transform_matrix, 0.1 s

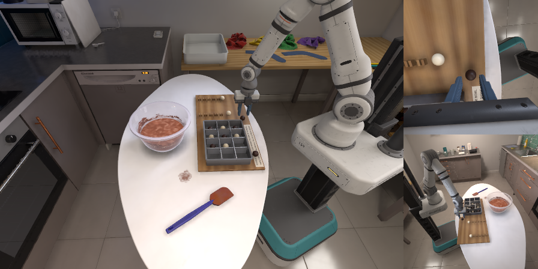R 261 -344 59, 0 1 -100, -92 40 1, 34. Base. Camera 818 307 688, -32 -65 -69, -90 44 1
matrix: -0.399 -0.917 -0.003 0.261 -0.917 0.399 0.011 -0.344 -0.009 0.007 -1.000 0.059; gripper: 0.034
base: 0.000 0.000 0.000

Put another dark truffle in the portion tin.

matrix: -0.407 -0.913 -0.003 0.261 -0.913 0.407 0.001 -0.344 0.000 0.003 -1.000 0.034
base: 0.000 0.000 -0.001
